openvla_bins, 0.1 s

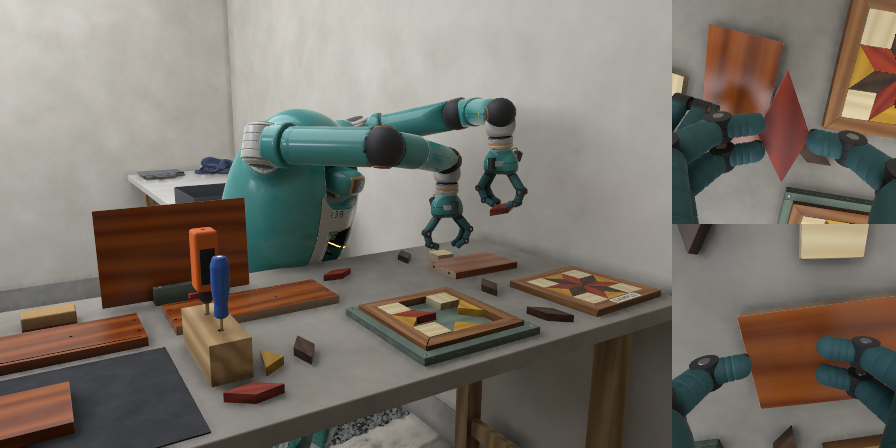R 297 65 1473, 3 98 20, 93 -10 36, 46, tips 0 -32 130, 12 31 131, -12 31 131. L 418 -44 1382, 10 95 28, 59 17 -79, 29, tips 0 25 130, 12 -21 131, -12 -21 131. Base. Camera 432, -1 -98 -21

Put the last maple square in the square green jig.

130 126 145 128 128 128 92 128 128 128 128 128 128 128 128 128 128 128 128 128 128 128 28 128 128 128 128 128 128 128 128 128 128 128 128
